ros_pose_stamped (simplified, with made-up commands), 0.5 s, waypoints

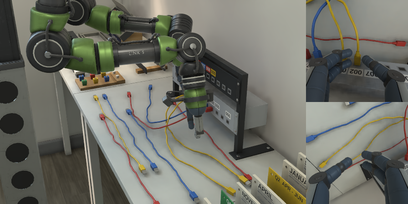R 355 -289 951, 17 25 -95, 26 92 29, 18, tips 0 -18 146, 12 17 147, -12 17 147. L 482 45 918, 13 -15 -98, 8 99 -14, 18, tips 0 18 146, 12 -17 147, -12 -17 147. Base. Camera -117 -1195 1527, 32 84 -43, 93 -37 -3
right_pose: {position: {x: 0.3554, y: -0.2886, z: 0.9511}, orientation: {x: 0.140, y: 0.978, z: 0.139, w: 0.069}}
right_gripper: {position: 0.0179}
right_thumb: {thumb_x: 0.0000, thumb_y: -0.0180, thumb_z: 0.1457}
right_index: {index_x: 0.0115, index_y: 0.0171, index_z: 0.1470}
right_middle: {middle_x: -0.0115, middle_y: 0.0170, middle_z: 0.1467}
left_pose: {position: {x: 0.4820, y: 0.0452, z: 0.9176}, orientation: {x: 0.034, y: 0.994, z: -0.073, w: 0.070}}
left_gripper: {position: 0.0183}
left_thumb: {thumb_x: 0.0000, thumb_y: 0.0183, thumb_z: 0.1459}
left_index: {index_x: 0.0115, index_y: -0.0173, index_z: 0.1467}
left_middle: {middle_x: -0.0115, middle_y: -0.0169, middle_z: 0.1470}
base: {forward: 0.0000, left: 0.0000, turn_left: 0.000}

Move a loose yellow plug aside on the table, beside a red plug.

right_pose: {position: {x: 0.3548, y: -0.2881, z: 0.9515}, orientation: {x: 0.140, y: 0.978, z: 0.138, w: 0.069}}
right_gripper: {position: 0.0180}
right_thumb: {thumb_x: 0.0000, thumb_y: -0.0183, thumb_z: 0.1455}
right_index: {index_x: 0.0115, index_y: 0.0174, index_z: 0.1471}
right_middle: {middle_x: -0.0115, middle_y: 0.0176, middle_z: 0.1469}
left_pose: {position: {x: 0.3816, y: 0.1131, z: 0.9355}, orientation: {x: -0.096, y: 0.988, z: -0.064, w: 0.098}}
left_gripper: {position: 0.0179}
left_thumb: {thumb_x: 0.0000, thumb_y: 0.0184, thumb_z: 0.1459}
left_index: {index_x: 0.0115, index_y: -0.0174, index_z: 0.1468}
left_middle: {middle_x: -0.0115, middle_y: -0.0171, middle_z: 0.1472}
base: {forward: 0.0001, left: 0.0000, turn_left: 0.000}
